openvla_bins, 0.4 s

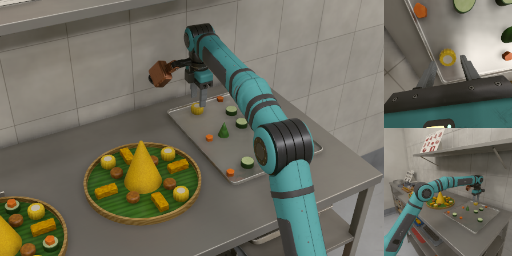R 21 -98 1788, -1 81 59, 44 53 -72, 54. Base. Camera 1023, 2 -81 -58

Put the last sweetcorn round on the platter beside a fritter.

128 142 138 128 128 128 117 128 128 128
